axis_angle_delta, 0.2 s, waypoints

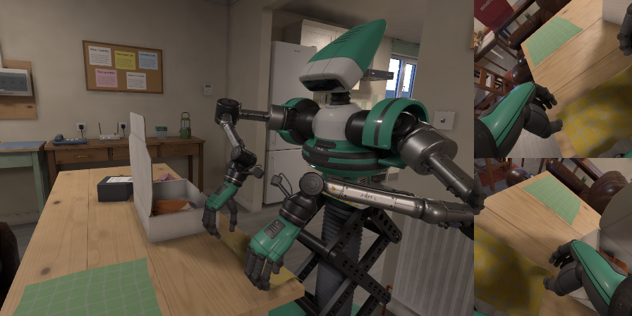R 488 7 840, -15 8 -99, 99 3 -15, 31, tips 15 24 124, 21 70 126, 4 70 125, -13 71 122, -27 73 110. L 486 221 839, -15 -8 -99, -99 4 15, 31, tips 15 -24 124, 21 -70 125, 4 -70 125, -13 -70 122, -28 -72 109. Base. Camera 796 638 1205, -47 -86 -21, -88 47 3

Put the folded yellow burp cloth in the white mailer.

right position: -0.2 0.0 1.5; gripper: 3.1; thumb: 0.0 0.0 0.0; index: 0.0 0.0 0.0; middle: 0.0 0.0 0.0; ring: 0.0 0.0 0.0; little: 0.0 0.0 0.0
left position: -0.2 0.0 1.5; rotation: -0.19 0.92 -0.35 0.1; thumb: 0.0 0.0 0.0; index: 0.0 0.0 0.0; middle: 0.0 0.0 0.0; ring: 0.0 0.0 0.0; little: 0.0 0.0 0.0
base: 0.0 0.0 0.0
